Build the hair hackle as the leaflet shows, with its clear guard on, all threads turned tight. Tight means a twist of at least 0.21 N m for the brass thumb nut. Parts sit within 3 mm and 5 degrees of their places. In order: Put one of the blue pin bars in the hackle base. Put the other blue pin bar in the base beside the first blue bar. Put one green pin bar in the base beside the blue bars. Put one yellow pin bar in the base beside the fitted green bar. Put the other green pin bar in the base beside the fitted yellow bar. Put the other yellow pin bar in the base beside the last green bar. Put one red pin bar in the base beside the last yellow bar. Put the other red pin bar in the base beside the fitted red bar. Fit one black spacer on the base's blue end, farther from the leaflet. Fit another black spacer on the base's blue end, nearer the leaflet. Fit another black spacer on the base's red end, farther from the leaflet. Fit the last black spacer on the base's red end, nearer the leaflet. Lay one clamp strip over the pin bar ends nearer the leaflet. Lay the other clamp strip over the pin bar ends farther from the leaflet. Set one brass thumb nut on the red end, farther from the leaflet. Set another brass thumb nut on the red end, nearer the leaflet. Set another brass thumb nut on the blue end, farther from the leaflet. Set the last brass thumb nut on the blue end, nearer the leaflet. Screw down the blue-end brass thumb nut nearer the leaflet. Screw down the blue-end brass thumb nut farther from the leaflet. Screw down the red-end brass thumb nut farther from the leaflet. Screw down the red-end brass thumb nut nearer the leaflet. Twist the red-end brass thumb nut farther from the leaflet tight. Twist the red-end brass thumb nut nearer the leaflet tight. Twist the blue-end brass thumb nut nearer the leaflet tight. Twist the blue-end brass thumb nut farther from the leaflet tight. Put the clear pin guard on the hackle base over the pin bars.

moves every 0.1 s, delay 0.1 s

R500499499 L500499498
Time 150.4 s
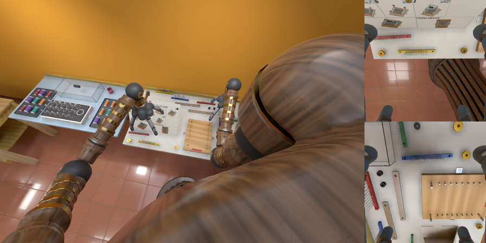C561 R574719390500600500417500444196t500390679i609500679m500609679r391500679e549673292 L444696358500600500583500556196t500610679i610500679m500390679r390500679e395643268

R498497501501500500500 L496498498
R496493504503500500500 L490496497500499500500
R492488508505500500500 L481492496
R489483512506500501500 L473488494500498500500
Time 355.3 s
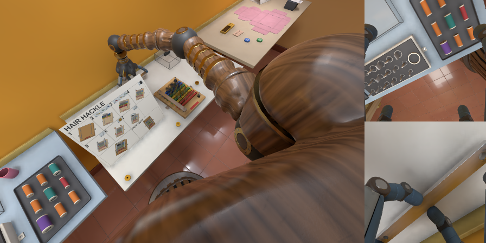C561 R414679425500600500421500562017t500482663i631500669m500518663r367500666e504581379 L319607224500600500544500590196t500610679i610500679m500390679r390500679e363558131

hold
hold
Rt500517486r508500505
hold
R501497499
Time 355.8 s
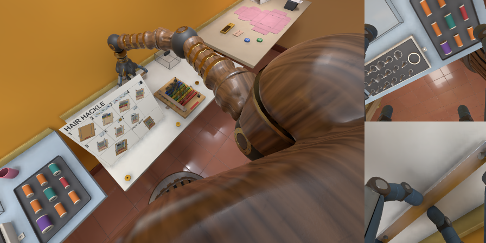C561 R414679425500600500421500562017t500482663i631500670m500518663r367500666e504580379 L319607224500600500544500590196t500610679i610500679m500390679r390500679e363558131

R501491499
R502483499
R505473499500499501500
R511466499499496501500e512481507
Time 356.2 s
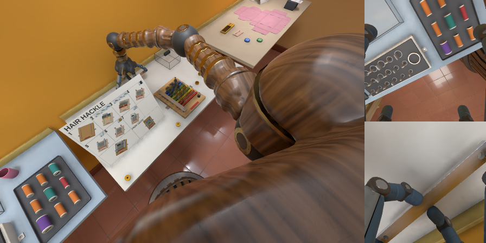C561 R414675425500600501421500562017t500482663i631500670m500518663r367500667e505578380 L319607224500600500544500590196t500610679i610500679m500390679r390500679e363558131

R522466499499491500500
R533472497500486500500
R539484497500483501500
R541494497499482501500
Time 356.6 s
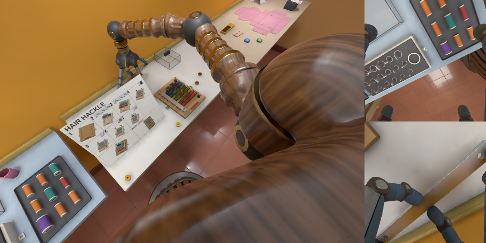C561 R423663425499600501414499551017t500482663i631500670m500518663r367500667e518570385 L319608224500600500544500590196t500610679i610500679m500390679r390500679e363559131

R541499497499482500500e538497505
R541500497499482500500e535496504
R540499496499482500500e536498502
R540500496499482500500e534501501
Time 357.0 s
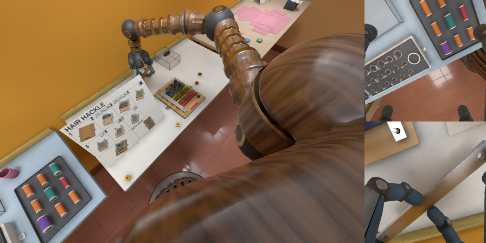C561 R440661423498600500403498524017t500482663i631500670m500518663r367500667e537568388 L319608224500600500544500590196t500610679i610500679m500390679r390500679e363559131

R541499497499482500500e535498499
R541499497499482500500e534500498
R540499497499482500500t500517485r508500505e532498497
R541500496498482500500e532499496
